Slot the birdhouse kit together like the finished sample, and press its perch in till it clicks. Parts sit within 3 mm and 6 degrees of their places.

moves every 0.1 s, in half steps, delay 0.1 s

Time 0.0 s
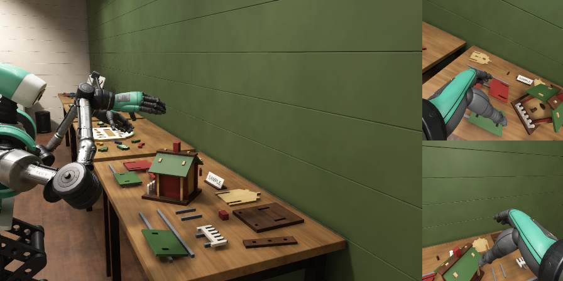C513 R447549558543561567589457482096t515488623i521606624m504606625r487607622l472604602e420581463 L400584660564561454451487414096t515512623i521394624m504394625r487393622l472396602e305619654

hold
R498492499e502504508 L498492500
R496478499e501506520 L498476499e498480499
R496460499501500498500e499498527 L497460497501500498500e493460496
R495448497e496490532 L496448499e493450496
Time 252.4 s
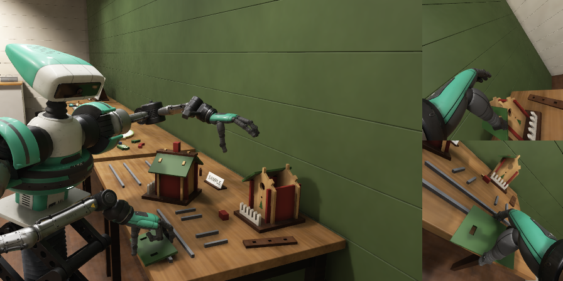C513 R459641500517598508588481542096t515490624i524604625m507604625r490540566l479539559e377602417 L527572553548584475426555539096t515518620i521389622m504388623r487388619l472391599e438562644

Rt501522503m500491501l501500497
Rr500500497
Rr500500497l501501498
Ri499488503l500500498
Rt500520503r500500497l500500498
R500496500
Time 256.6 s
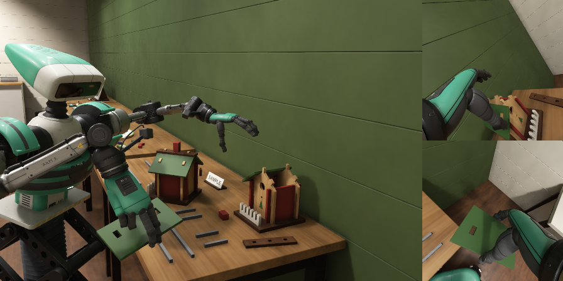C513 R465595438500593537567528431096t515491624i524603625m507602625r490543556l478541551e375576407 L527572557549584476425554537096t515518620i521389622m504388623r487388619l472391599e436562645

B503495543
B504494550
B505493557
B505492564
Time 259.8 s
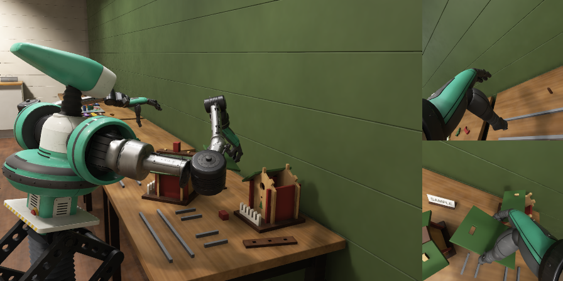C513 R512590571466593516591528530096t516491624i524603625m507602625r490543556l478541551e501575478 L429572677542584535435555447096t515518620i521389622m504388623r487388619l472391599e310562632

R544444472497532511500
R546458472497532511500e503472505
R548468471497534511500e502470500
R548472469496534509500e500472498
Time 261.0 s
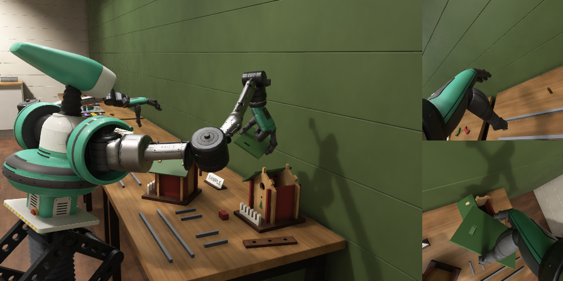C513 R542572554465586537578549461096t515491624i524603625m507602625r490543556l478541551e502560481 L429572677542584535435555447096t515518620i521389622m504388623r487388619l472391599e310562632

R550506471499534511500
R550514471498534509500
R551520472496534509500
R553530474496534509500
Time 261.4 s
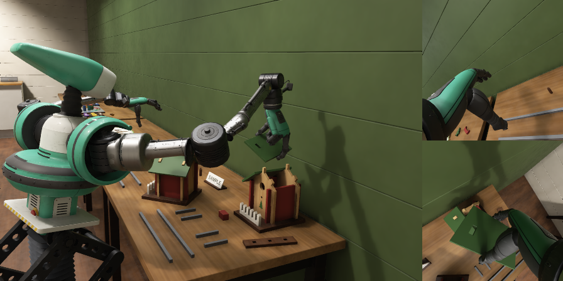C513 R553574548468584544562554443096t515491624i524603625m507602625r490543556l478541551e502558484 L429572677542584535435555447096t515518620i521389622m504389623r487388619l472391599e310562632

R554548476496532509500
R552566478498530509500
R540578486500520506500
R524582496499510502500t499520503
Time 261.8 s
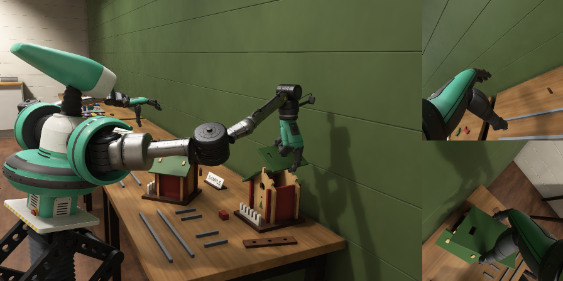C513 R565584543473583549542556429096t515491624i524603625m507602625r490543556l478541551e503559489 L429572677542584535435555447096t515518620i521389622m504389623r487388619l472391599e310562632

R511568503
R501546506
R499520502
hold
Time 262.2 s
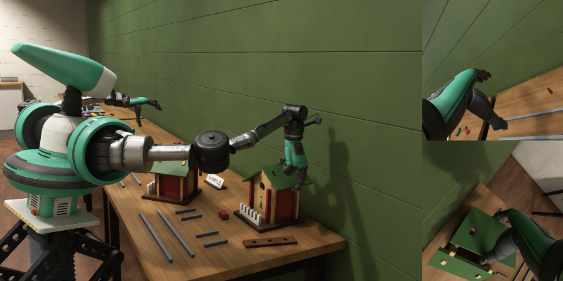C513 R569599543474583550538556427096t513491624i524603625m507603625r490543556l478541551e504565489 L429572677542584535435555447096t515518620i521389622m504389623r487388619l472391599e310562632

R500498500t502520503
hold
hold
hold
hold
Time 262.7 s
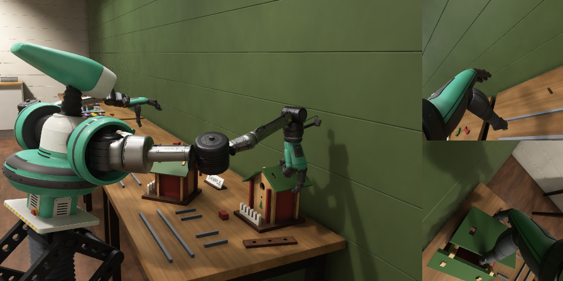C513 R569599543474583550538556427096t514491624i524603625m507602625r490543556l478541551e504565489 L429572677542584535435555447096t515518620i521389622m504389623r487388619l472391599e310562632

hold
hold
R498498499
hold
R498498500
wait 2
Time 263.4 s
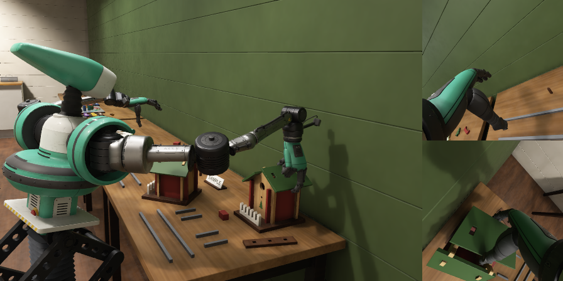C513 R568599543474583550538556427096t514491624i524603625m507602625r490543556l478541551e504565489 L429572677542584535435555447096t515518620i521389622m504389623r487388619l472391599e310562632

R503506505502506500500
R506514509504512499500e500500500
R503518512504510499500
R499518513504506499500t503520503i498487503
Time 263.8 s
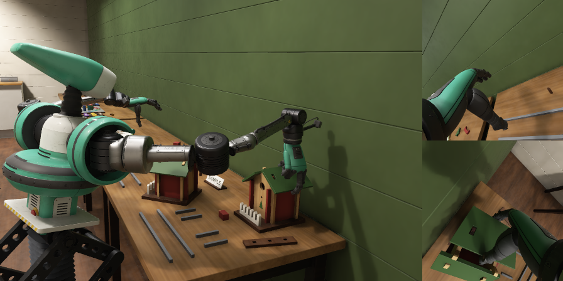C513 R569601545477582553534557426096t514491624i524603625m507603625r490543556l478541551e504565489 L429572677542584535435555447096t515518620i521389622m504389623r487388619l472391599e310562632

R498512509
hold
hold
Rt500519503
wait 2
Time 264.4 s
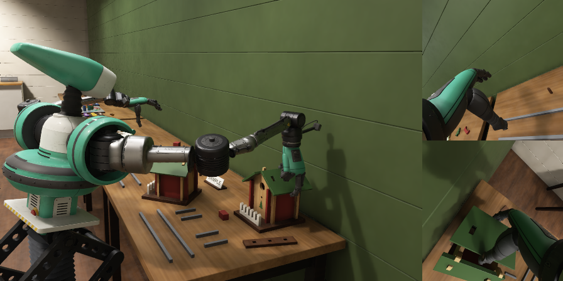C513 R569604546478581554533558426096t516491624i523603625m506602625r490543556l478541551e504566489 L429572677542584535435555447096t515518620i521389622m504389623r487388619l472391599e310562632

Rt499520503
hold
hold
hold
R500502500501500498500
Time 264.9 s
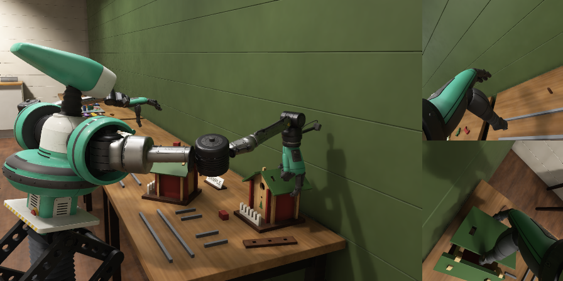C513 R569604546478581554533558426096t514491624i523603625m506602625r490543556l478541551e504566489 L429572677542584535435555447096t515518620i521389622m504389623r487388619l472391599e310562632

R498504500
R497504503
R497504503
R499504502
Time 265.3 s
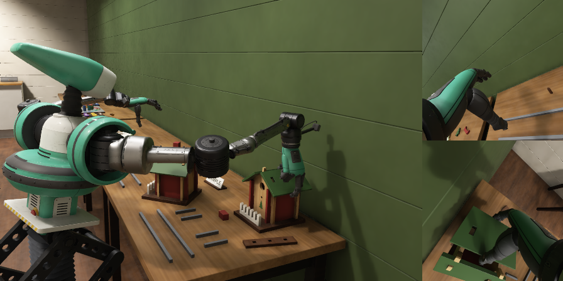C513 R569604547479581555534558426096t514491624i523603625m506602625r490543556l478541551e503567488 L429572677542584535435555447096t515518620i521389622m504389623r487388619l472391599e310562632

R499502502
hold
hold
hold
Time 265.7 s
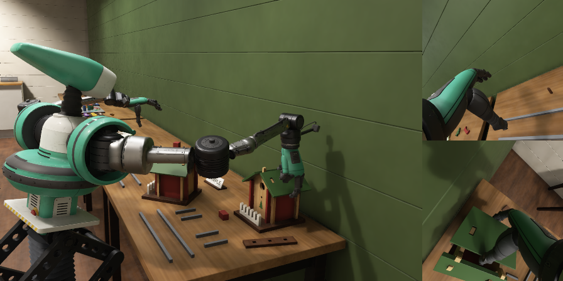C513 R569605547479581555534558426096t514491624i523603625m506602625r490543556l478541551e503567488 L429572677542584535435555447096t515518620i521389622m504389623r487388619l472391599e310562632

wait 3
R497508503
R496514507
R496510507
Rt500520503i500487502
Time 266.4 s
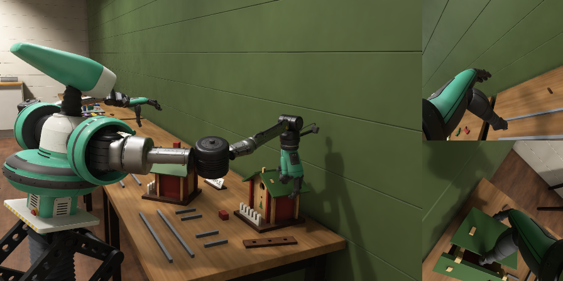C513 R568607548479581555534558426096t514491624i523603625m506602625r490543556l478541551e503568488 L429572677542584535435555447096t515518620i521389622m504389623r487388619l472391599e310562632

hold
hold
hold
R500500500
hold
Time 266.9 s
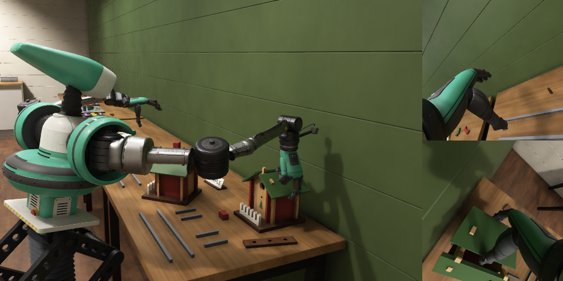C513 R568607548479581554534558426096t514491624i524603625m507602625r490543556l478541551e503568488 L429572677542584535435555447096t515518620i521389622m504389623r487388619l472391599e310562632

hold
Rt500510502i500494502m500497501
Rt500499500i500499500m500500501
Ri500501500m500501500
Rt500499500i500501500m500501500
Rt500499500i500502500m500502499
Rt500499500i500502500m500503500
Rt500497499i500503499
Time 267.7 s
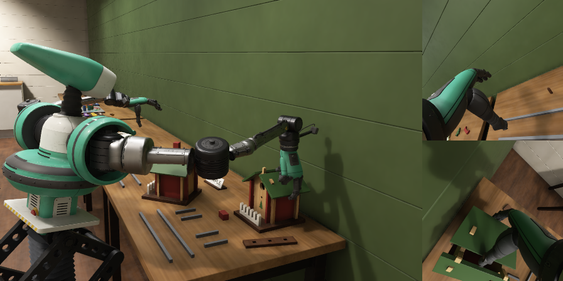C513 R568607548479581555534558426096t514488623i524606624m507604625r490543556l478541551e503568488 L429572677542584535435555447096t515518620i521389622m504389623r487388619l472391599e310562632

Rt500498499
hold
hold
hold
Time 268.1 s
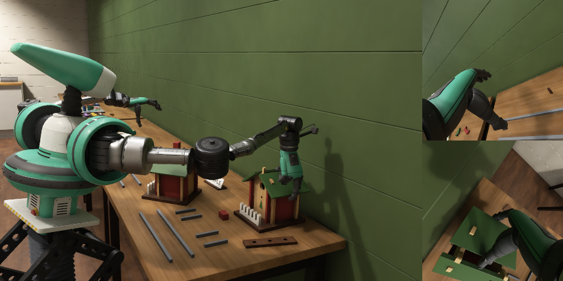C513 R568607548479581555534558426096t514485622i524607624m507606625r490543556l478541551e503568488 L429572677542584535435555447096t515518620i521389622m504389623r487388619l472391599e310562632

hold
R503490495
R507476486
R506454482500496498500
R499434488498490492500t501501501i500502500r500498504l500499503
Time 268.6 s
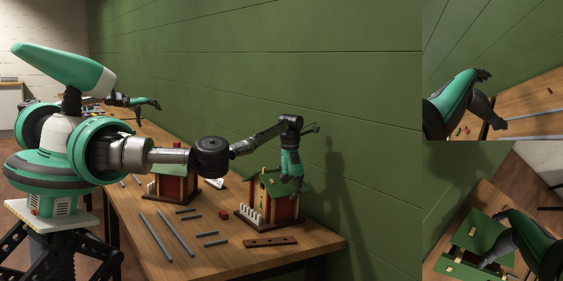C513 R569605547479581555534558426096t514485622i524606624m507606625r490543556l478541551e503567488 L429572677542584535435555447096t515518620i521389622m504389623r487388619l472391599e310562632

R492428500498482486500i500501500
R483438513497476482500t501502501r500498507l501498506
R478448520496472478500i500499501
R477454522498470476500l500500503
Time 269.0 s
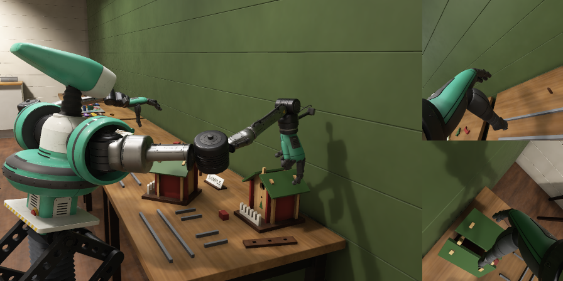C513 R567591547480584551548554431096t515487623i524607624m507606625r490541560l478540554e503563486 L429572677542584535435555447096t515518620i521389622m504389623r487388619l472391599e310562632

R477458524498470476500r500500502l500500502e497488480
R477462524498470478500r500500502
R477464524496472478500
R477466524496474478500r500500502l501500501
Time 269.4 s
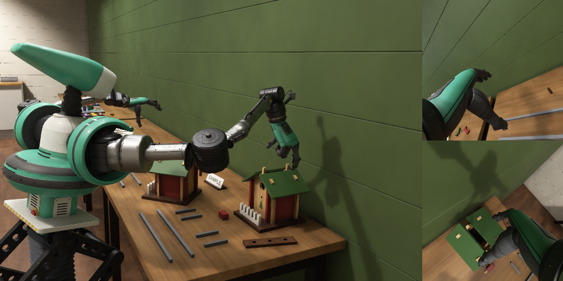C513 R562582552484588545571542443096t515488623i524604625m507606625r490541564l478539558e502561482 L429572677542584534435555447096t515518620i521389622m504389623r487388619l472391599e310562632

R481472521497476482500
R486480516498482486500
R492488508500488492500l500500501
R497494503
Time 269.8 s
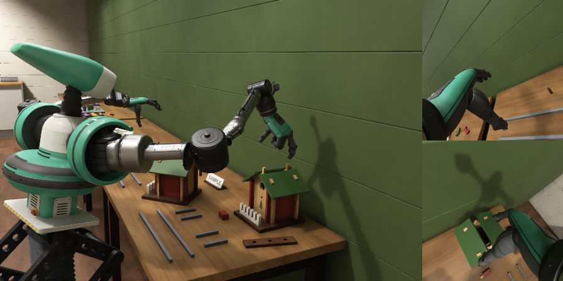C513 R559576556489591541585530456096t515488623i524604625m507606625r490541566l479539559e502561480 L429572677542584535435555447096t515518620i521389622m504389623r487388619l472391599e310562632

hold
hold
hold
B501503498
B505511490
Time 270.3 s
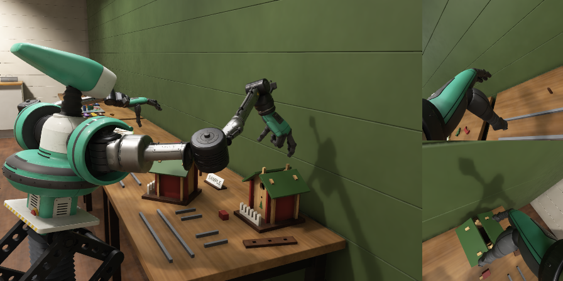C513 R558576557489591541586529458096t515488623i524604625m507606625r490541566l479539560e502561480 L429572677542584535435555447096t515518620i521389622m504389623r487388619l472391599e310562632

B511523479
B517534468
B521543459
B525550452
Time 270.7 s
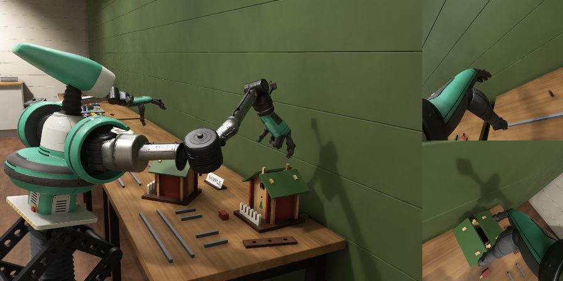C513 R557576554492590542583529453096t515488623i524604625m507606625r490541566l479539560e496561482 L435572682544584532432555451096t515518620i521389622m504389623r487388619l472391599e313562644

B528555448
B529556447
B528555447
B526552450
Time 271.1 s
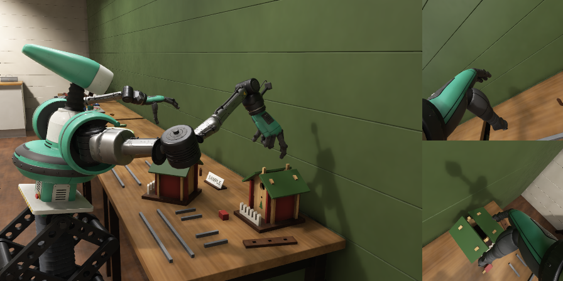C513 R551576552498591542575529441096t515488623i524604625m507606625r490541566l479539560e481561489 L450572697549584525425555462096t515518620i521389622m504389623r487388619l472391599e325562677

B523546456
B518538465
B513528474
B507516484
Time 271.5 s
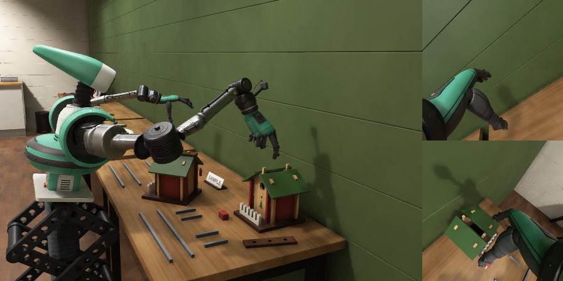C513 R547576552504591542567529432096t515488623i524604625m507606625r490541566l479539560e468561497 L466573709551584518421554472096t515518620i521389622m504389623r487388619l472391599e339562705

hold
hold
hold
hold
